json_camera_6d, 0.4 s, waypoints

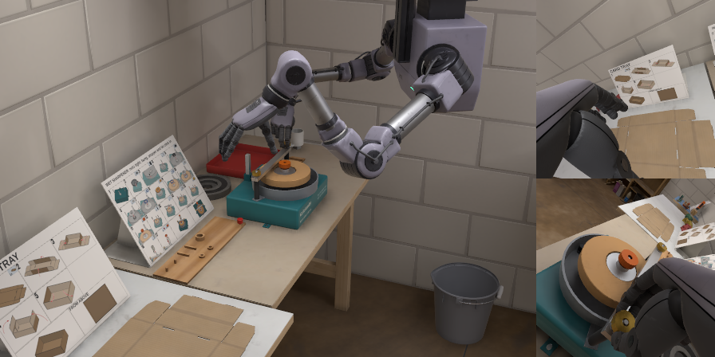R 69 -129 2637, 2 90 44, -27 43 -86, 21, tips 13 28 123, 22 64 125, 5 65 124, -11 40 60, -27 38 55. L -45 -65 1713, 1 90 43, 99 -6 10, 96, tips 15 12 123, 26 -105 124, 5 -106 125, -16 -106 122, -40 -102 103. Base. Camera 1202, -1 -90 -43
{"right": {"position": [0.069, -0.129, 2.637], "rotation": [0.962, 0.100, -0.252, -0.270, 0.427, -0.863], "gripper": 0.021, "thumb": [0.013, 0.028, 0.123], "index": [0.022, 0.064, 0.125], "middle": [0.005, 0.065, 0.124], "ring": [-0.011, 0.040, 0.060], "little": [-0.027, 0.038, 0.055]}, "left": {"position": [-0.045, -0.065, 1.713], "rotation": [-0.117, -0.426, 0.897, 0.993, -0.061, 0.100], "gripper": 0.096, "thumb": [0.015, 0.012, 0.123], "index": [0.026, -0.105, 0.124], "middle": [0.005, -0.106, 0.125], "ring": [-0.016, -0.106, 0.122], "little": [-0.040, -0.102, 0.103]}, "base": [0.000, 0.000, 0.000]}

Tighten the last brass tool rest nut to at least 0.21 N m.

{"right": {"position": [0.068, -0.128, 2.635], "rotation": [0.525, 0.359, -0.771, -0.851, 0.242, -0.467], "gripper": 0.007, "thumb": [0.018, 0.048, 0.118], "index": [0.021, 0.055, 0.122], "middle": [0.005, 0.056, 0.121], "ring": [-0.011, 0.041, 0.057], "little": [-0.027, 0.039, 0.053]}, "left": {"position": [-0.045, -0.066, 1.713], "rotation": [-0.117, -0.425, 0.898, 0.993, -0.061, 0.101], "gripper": 0.096, "thumb": [0.015, 0.012, 0.123], "index": [0.026, -0.105, 0.124], "middle": [0.005, -0.106, 0.125], "ring": [-0.016, -0.106, 0.122], "little": [-0.040, -0.102, 0.103]}, "base": [0.000, 0.000, 0.000]}
